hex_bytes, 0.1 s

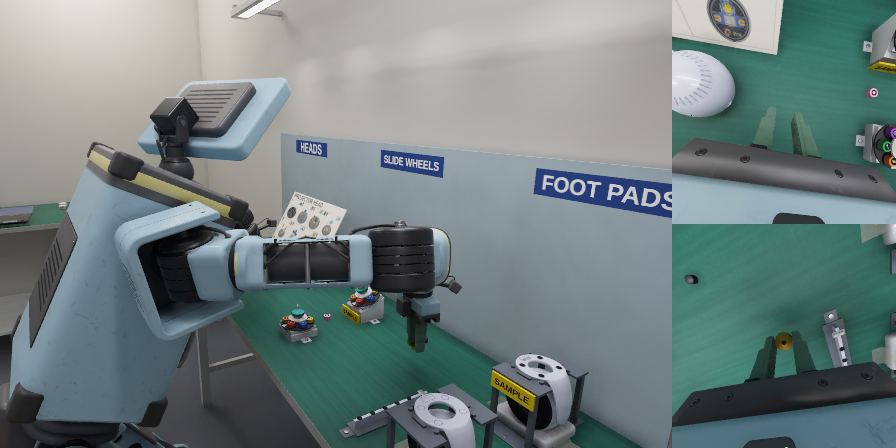R 186 498 883, 1 100 -2, 34 -2 -94, 23. L -195 483 1296, 45 87 22, 43 0 -90, 23. Base. Camera 578, 0 24 97, 100 -1 0

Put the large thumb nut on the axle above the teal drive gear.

74E71E7C9800800800FF5800800800800800800CAF800800800
